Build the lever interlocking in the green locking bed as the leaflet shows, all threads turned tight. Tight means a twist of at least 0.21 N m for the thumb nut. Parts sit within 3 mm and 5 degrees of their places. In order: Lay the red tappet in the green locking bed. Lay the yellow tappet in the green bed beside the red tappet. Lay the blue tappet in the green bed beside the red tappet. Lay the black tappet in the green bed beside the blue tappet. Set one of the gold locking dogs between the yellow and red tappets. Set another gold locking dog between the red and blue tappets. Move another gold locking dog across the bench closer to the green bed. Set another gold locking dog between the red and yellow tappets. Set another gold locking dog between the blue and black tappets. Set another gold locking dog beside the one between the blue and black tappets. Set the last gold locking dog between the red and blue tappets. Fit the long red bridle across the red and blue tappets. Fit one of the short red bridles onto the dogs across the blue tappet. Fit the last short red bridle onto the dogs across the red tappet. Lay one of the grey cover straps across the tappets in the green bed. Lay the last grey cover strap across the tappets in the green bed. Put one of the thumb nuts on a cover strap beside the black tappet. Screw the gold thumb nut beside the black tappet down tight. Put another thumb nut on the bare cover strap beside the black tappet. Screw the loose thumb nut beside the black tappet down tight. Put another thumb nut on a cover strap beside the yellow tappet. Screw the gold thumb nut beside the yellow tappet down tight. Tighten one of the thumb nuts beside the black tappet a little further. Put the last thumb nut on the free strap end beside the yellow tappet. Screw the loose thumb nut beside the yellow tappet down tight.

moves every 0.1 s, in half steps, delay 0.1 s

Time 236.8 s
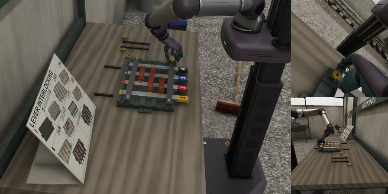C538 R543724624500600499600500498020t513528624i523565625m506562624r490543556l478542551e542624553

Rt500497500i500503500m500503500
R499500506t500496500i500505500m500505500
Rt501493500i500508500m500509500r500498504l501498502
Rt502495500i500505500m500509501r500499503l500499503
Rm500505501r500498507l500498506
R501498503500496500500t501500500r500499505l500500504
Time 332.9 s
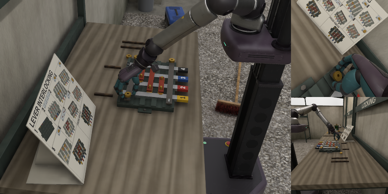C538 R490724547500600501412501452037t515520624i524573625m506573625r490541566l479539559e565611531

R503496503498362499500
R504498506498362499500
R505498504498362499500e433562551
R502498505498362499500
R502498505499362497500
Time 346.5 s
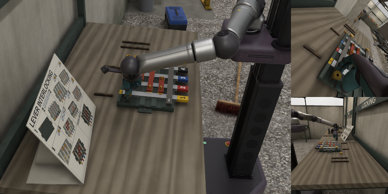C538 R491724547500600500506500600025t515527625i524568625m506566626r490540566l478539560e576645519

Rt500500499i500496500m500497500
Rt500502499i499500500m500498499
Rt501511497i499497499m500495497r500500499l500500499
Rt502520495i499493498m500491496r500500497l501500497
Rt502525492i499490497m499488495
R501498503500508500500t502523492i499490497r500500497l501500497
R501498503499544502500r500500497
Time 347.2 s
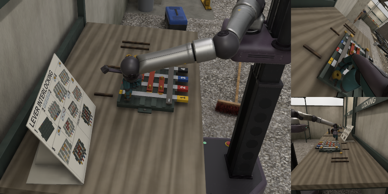C538 R491724547500600500506500600020t515529624i524566625m506564625r490540563l479539557e576645520

R501498503499586502500i499489497r500500497l500500498
R501500503498618499500r500500497l500500498
R502498505498634499500
R502498505498638499500t504522493r500501497l500501498
R503498503498640499500
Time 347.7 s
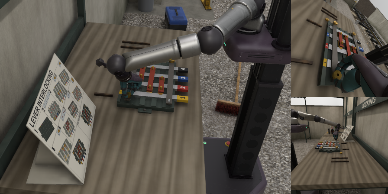C538 R490724547499600500567501574020t513529624i524565625m506563625r491540559l479540554e556646534

R503498503499640497500
R503498503497640497500i498491497r499501499l500501498
R503498503496640498500
R505498504498640499500
R505498504498640499500m500490496r500502499
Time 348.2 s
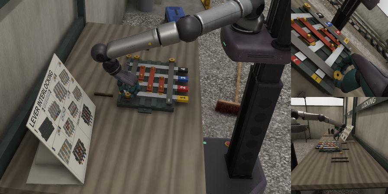C538 R490724547499600500599501485020t514529624i524565625m506563625r490541557l478541551e545641547

R505498502498640499500
R505498502498640499500
R505498502498640499500e526436472
R504498502498640499500t506524492
R504498502497640501500
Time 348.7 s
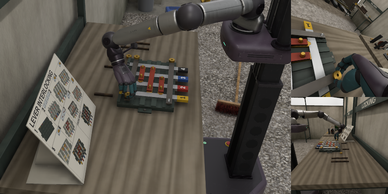C538 R490724547500600500542500409020t513529624i524565625m506563625r490543556l478541551e548628544

R505498502497640501500e551438455
R506498501498640499500
R506498501498640499500
R504498500498640499500e578450443
R504498500500640500500
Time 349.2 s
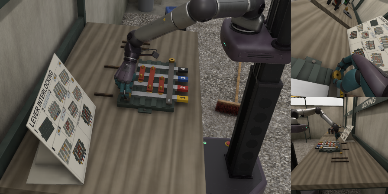C538 R490724547500600500447500415020t515529624i524565625m506563625r490543556l478541551e559616534

R504498500500640500500
R504498500499640502500
R504498500499640502500
R503498499499640502500
R503498499500640500500
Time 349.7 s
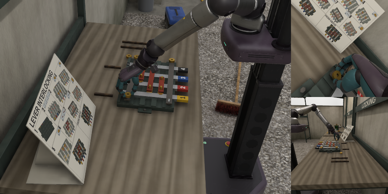C538 R490725548500600499400500498020t515529624i524565625m506562625r490543556l478541551e571605530

R503498499500640500500e469476534
R503498499500640500500
R503498499500640500500
R503498499499640497500
R503498499499640497500
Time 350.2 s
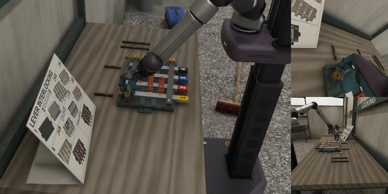C538 R490725547498600500443499582020t514528624i523564625m506562625r490543556l478541551e564606534

R502498501499640497500
R502498501498640499500
R502498501498640499500
R501498503498638499500
R501498503499632497500
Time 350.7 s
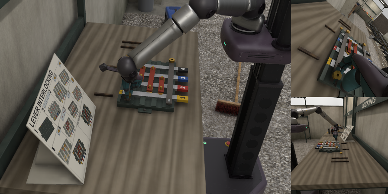C538 R490725547498600500539501592020t514529624i524565625m506563625r490543556l478541551e550622542

R503498503499594497500
R503498503499552497500
hold
hold
hold
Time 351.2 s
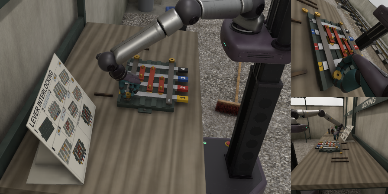C538 R490725547499600500579501562020t515529624i524565625m506563625r490543556l478541551e544628549

hold
Rt502512497i499495499m500495499
Rt500501500i500500501m500499500
Rt500498500i500502500m500502500
Rt500496500i500504500m500504500
Rt501493500i500508500m500509500r500499502l500499501
Rt501493500i500506500m500508500r500497503l501497503
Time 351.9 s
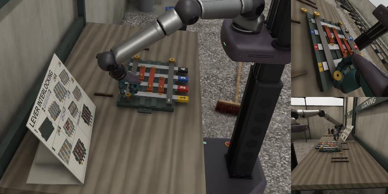C538 R490725547499600500579501561031t514524625i524570625m506568626r490543556l478541551e544628549

Rt501496500i500502500r500499505l500498505
Rt500499500r500499503
R504498502500478500500t500501500m501500500r500500502l500500502
R502498501500436500500r500500502l501500502
R502498501500398500500r500500502e551448446
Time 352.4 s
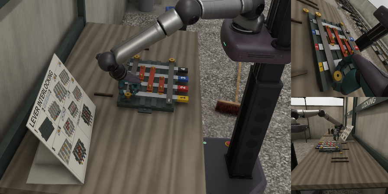C538 R490725547499600500571501570037t515520625i524572625m506573625r490541562l478539556e545627547

R504498502502374501500r500500502l501500502
R503496503502366501500r500500502l500500502
R503496503502364501500r500500502
R501496503502362501500r500500502l500500501
R502496501502362501500e565428472
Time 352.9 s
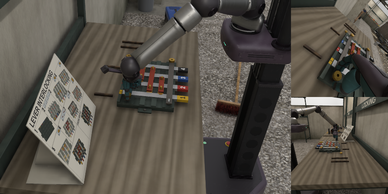C538 R490725547499600499487501599037t515521625i524572625m507573625r490541565l478539559e559612536

R504498500502362501500r500499501
R504498500502362501500
R504498500502362501500
R504498500502364501500
R506498501500364500500
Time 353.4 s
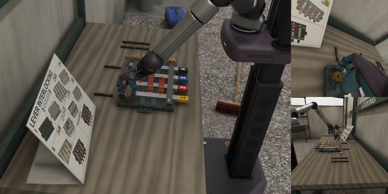C538 R490725547499600500410499544037t515521625i524572625m507573625r490540566l479539559e569603532

R508498501500364500500e524558456
R508498501500364500500e501572468
R507498503500364500500e470570493
R505498502500362500500e440560521
R503498503498362499500
